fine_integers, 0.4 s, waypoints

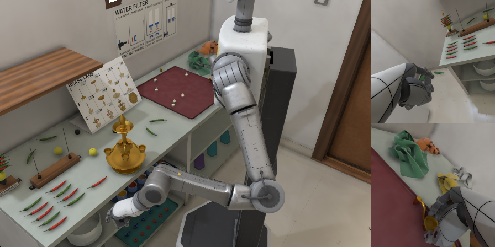R 192 -773 33, 0 0 -100, -21 -98 0, 30, tips 15 28 134, 25 74 135, 6 74 135, -11 45 66. L 343 561 205, 0 0 -100, -99 -17 0, 0, tips 27 -85 102, 31 -119 131, 6 -43 70, -11 -41 64. Base. Camera 26 1246 1189, 14 -79 -60, -98 -20 2
19161,-77306,3297,-31191,3337,9,3019,1485,2775,13376,2541,7391,13510,643,7438,13483,-1064,4451,6601,34340,56101,20471,-24019,20212,-12,0,2718,-8517,10193,3141,-11851,13143,556,-4330,7015,-1064,-4068,6377,0,0,0

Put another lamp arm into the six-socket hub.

19272,-77106,5144,-31194,3339,5,1498,1591,4870,12734,2459,6356,13268,646,6497,13197,-1063,4452,6547,34409,56171,20410,-24028,20218,64,0,2685,-8466,10269,3121,-11793,13145,537,-4278,6920,-1064,-4055,6451,34,35,-7
